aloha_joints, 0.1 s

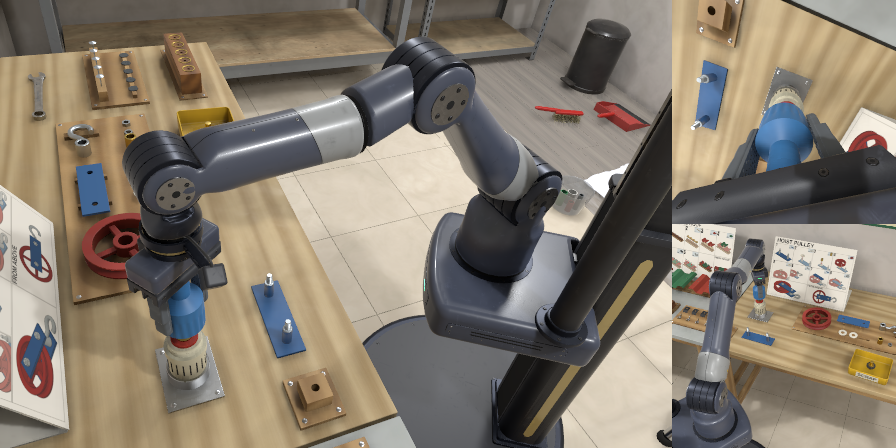R joints -41 53 38 0 89 61, 517 403 949, 0 0 -100, 34 94 0, 57. Torso joints 412. Base. Camera 292 831 1543, 7 -74 -67, -98 -19 10
[-0.722, 0.923, 0.668, 0.000, 1.554, 1.071, 0.52, 0.412, 0.000, 0.000, 0.000]

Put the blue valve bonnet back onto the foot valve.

[-0.730, 0.940, 0.695, -0.003, 1.507, 1.059, 0.43, 0.412, 0.000, 0.000, 0.000]
